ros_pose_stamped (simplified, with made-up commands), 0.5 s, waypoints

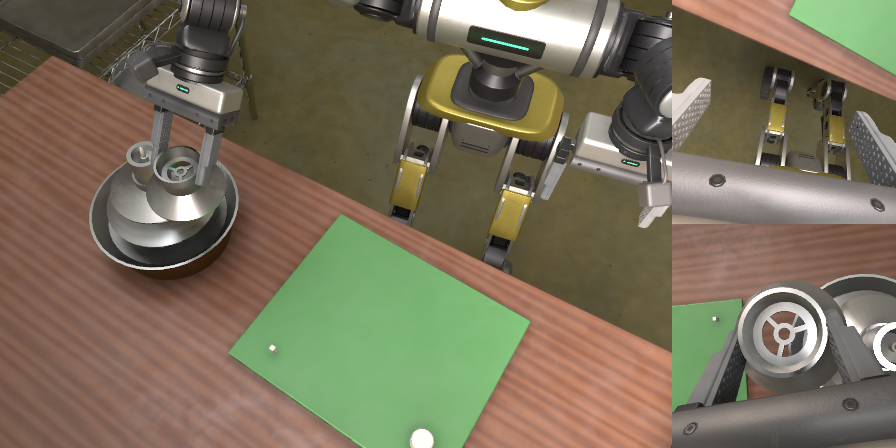R 510 -349 1133, 57 -7 -82, -12 -99 0, 61. L 383 168 1139, 0 0 -100, 0 -100 0, 110. Base. Camera 893 12 1745, -51 -19 -84, -35 94 0
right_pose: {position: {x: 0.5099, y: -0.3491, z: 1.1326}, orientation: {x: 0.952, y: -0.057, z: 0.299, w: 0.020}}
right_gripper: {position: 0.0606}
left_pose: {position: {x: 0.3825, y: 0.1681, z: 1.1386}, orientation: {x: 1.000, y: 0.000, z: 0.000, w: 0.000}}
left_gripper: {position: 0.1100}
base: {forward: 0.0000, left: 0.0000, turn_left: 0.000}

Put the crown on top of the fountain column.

right_pose: {position: {x: 0.4750, y: -0.4308, z: 1.1610}, orientation: {x: 0.950, y: -0.082, z: 0.299, w: 0.027}}
right_gripper: {position: 0.0522}
left_pose: {position: {x: 0.3825, y: 0.1679, z: 1.1389}, orientation: {x: 1.000, y: 0.000, z: 0.000, w: 0.000}}
